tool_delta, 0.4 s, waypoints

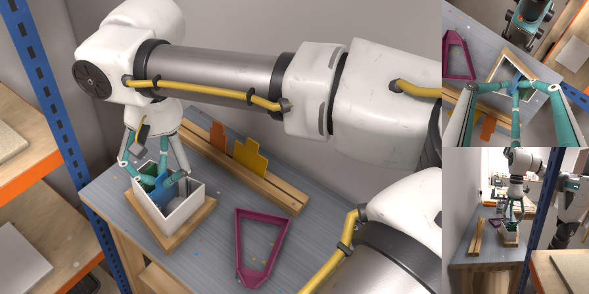R -82 551 396, -2 100 0, -79 -1 61, 13, tips 0 -15 198, 10 7 199, -10 7 198. Camera 1503, 3 76 65, 100 -4 0

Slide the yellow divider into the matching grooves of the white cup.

R500500479500500500506t500499501i504502500m496502501
